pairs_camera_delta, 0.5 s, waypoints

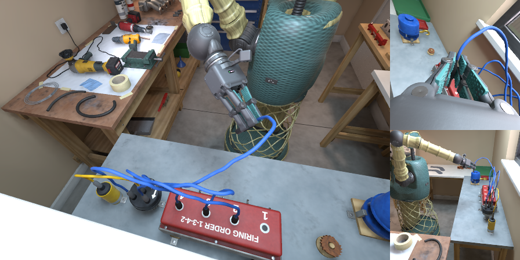R 129 -25 425, 46 87 -16, -80 33 -50, 10. Base. Camera 1536, -8 -61 -79

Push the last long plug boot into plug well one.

position x=+60 y=+117 z=-81 rotation rx=-9.1 ry=+26.4 rz=+16.5 grip=-10 | base forward=+0 left=+0 turn_left=+0.0
